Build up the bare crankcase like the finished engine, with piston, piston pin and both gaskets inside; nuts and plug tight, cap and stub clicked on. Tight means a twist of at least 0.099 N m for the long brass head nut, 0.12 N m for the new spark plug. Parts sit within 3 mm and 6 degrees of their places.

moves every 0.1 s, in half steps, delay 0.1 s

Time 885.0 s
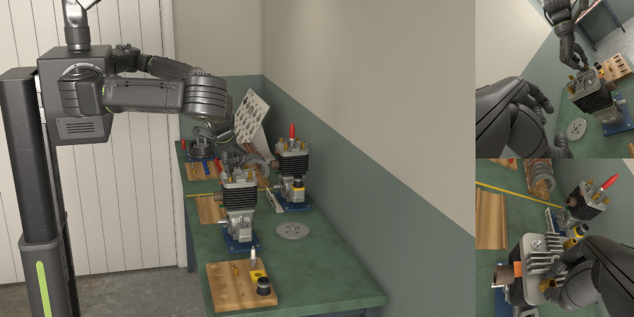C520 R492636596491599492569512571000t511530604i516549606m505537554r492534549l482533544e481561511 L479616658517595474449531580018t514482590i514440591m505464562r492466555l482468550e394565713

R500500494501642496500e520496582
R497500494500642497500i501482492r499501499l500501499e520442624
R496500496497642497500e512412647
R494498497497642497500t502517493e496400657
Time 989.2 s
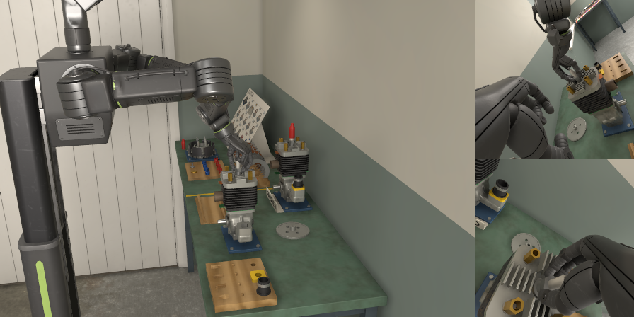C520 R498635605490599504596510473015t514525604i520552605m505553605r492535548l482534544e482549546 L479616658517595474449531580018t514482590i514440591m505464562r492466555l482468550e394565713

R497494494499514499500i500502500m500501500r500499500
R497486494500474500500t500499500i499503500m500501500
R499486496501434504500t500498500i499503500m500502500
R499490499503402511500t500496500i500504500m500504500e514518415
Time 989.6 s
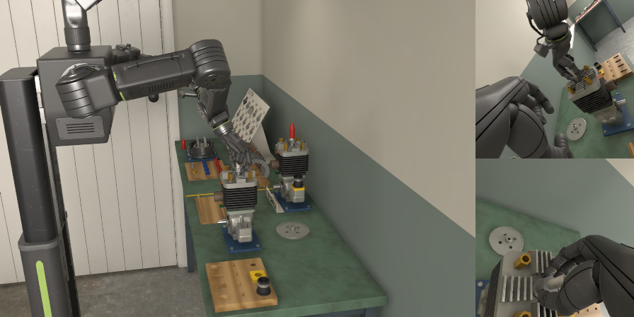C520 R498633604491600504593509465019t514523604i520555605m505555605r492534548l482534544e481544547 L479616658517595474449531580018t514482590i514440591m505464562r492466555l482468550e394565713

R499496501501382510500t499495500i500504500m500505500r500500502l500499503e515538397
R500498500501374507500t499497500i500504500r499501504
R499498499501370501500r500500504
R497498500500370500500l500500504e496488448
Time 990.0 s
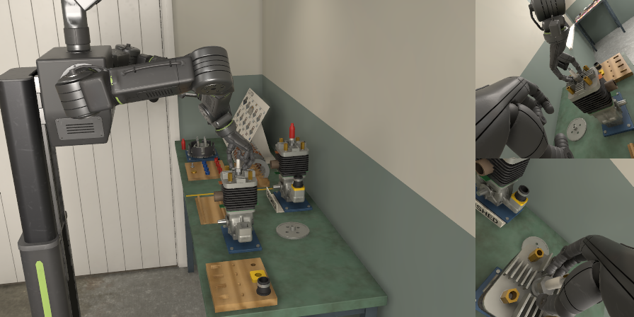C520 R498633604486599495594515531028t513519604i520559605m505560605r492534551l482533546e483549531 L479616658517595474449531580018t514482590i514440591m505464562r492466555l482468550e394565713

R496498501501372499500r500500502
R496498501503376500500e499506470
R497496500503378500500r500500502
R497496500503380500500r500500502e504572465
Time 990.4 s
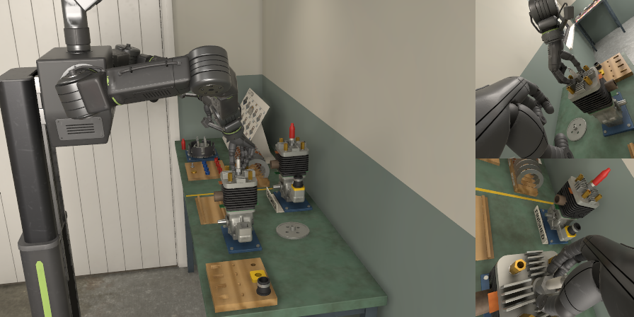C520 R498633604493599486546516587029t513519604i519560605m505560605r492534553l482533549e483548525 L479616658517595474449531580018t514482590i514440591m505464562r492466555l482468550e394565713

R497498497506380500500
R497500494511378503500
R496502493513372504500r500500501
R496506496510370504500e503566548
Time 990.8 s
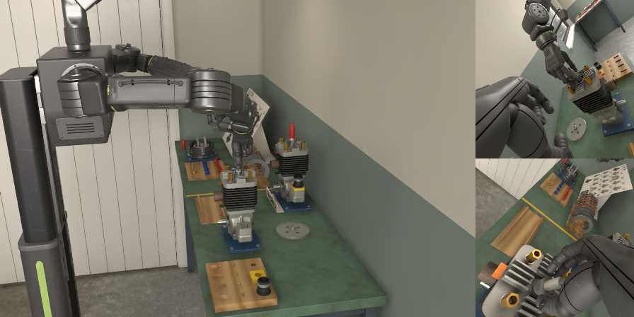C520 R498633604502599487477513597029t513519604i519560605m505560605r492534555l482533550e483564522 L479616658517595474449531580018t514482590i514440591m505464562r492466555l482468550e394565713

R494508497506380503500t500504501i500497501m500495500
R496508499503400500500e504518572
R496506499501430499500t500505500i500496500m500495500
R497504497501462499500t500506500i500494500m500495500
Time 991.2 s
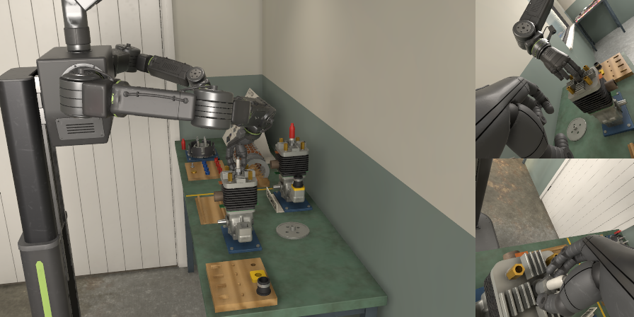C520 R498634604506600494421509561022t513522605i519557606m505556605r492534555l482533550e483569532 L479616658517595474449531580018t514482590i514440591m505464562r492466555l482468550e394565713

Rt499502500i501494500m500495500
Rm500495500
R500502497499500499500i500496500m500500499
Rt501511497i499497499m500496498
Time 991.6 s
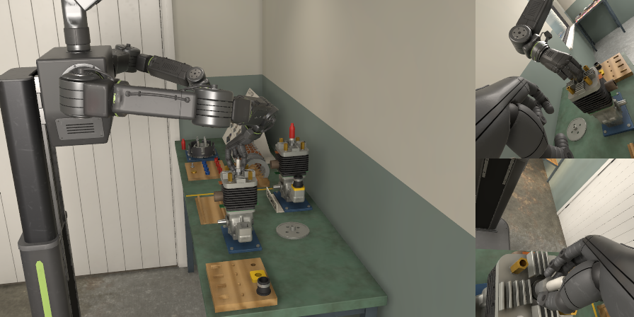C520 R498634604507600496415508552018t513522605i520552606m505553606r492534555l482533550e483570533 L479616658517595474449531580018t514482590i514440591m505464562r492466555l482468550e394565713

Rt502518495i499495498m500493497r500500497l501500498
R501502496499526499500t502522492i498492496m500490496
R500502497499574499500t502521493e500488452
R501502499500616497500i499491497m499490496r500500498l500500498
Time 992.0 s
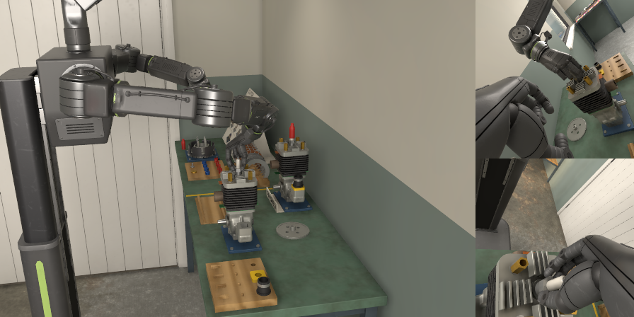C520 R498634604506600494419509558015t513525605i520552605m506553605r492534553l482533548e483569531 L479616658517595474449531580018t514482590i514440591m505464562r492466555l482468550e394565713

R501502499501640499500r500500498e496452425
R500500497504638499500r500500498l500500498
R500500497503624500500
R500500497503610500500t500518494r500500498l500501498e497434494
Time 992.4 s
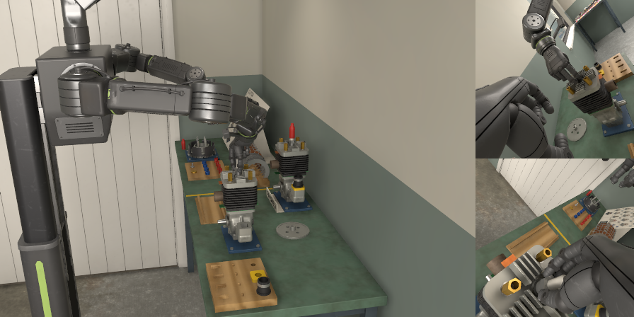C520 R498635604501600490483510598014t514526605i521551605m505553605r492534551l482533546e483559521 L479616658517595474449531580018t514482590i514440591m505464562r492466555l482468550e394564713

R497502497501606501500e497484489
R499502496503612500500e499544476
R499500496504620499500r499501498l500501498e500556489 Le501504499
R501500496504632496500
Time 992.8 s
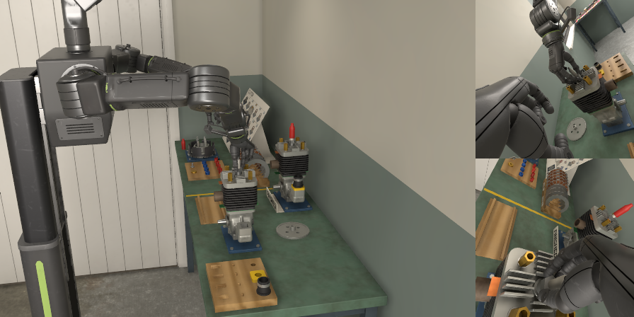C520 R498635605495599491546510588014t513526604i521550605m505553605r492534549l482534544e482560518 L479616658517595474449531580018t514482590i514440591m505464562r492466555l482468550e394565713

R501500496501640496500e509528554
R499502496500646497500e511496588
R499502496500646497500r500501499e509450622 Le503502500
R497500494500646497500e497420641
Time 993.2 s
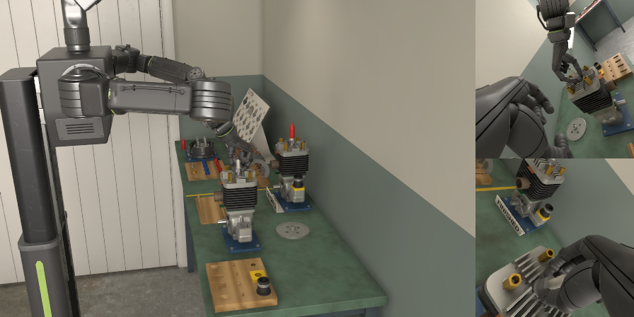C520 R498635605491600498596509526014t514526604i521551605m505553605r491535548l482535543e484561530 L479616658517595474449531580018t514482590i514440591m505464562r492466555l482468550e394566713

R497500494499632496500t500512496i498495498m500492497e485418643
R497500494497594497500t500503500i500499500m500498500r500499500e482440603
R497498494497546497500t500499500i500501500m500501500r500499501e485460561
R499490496499496499500t500499500i500501500m500501500e490464521
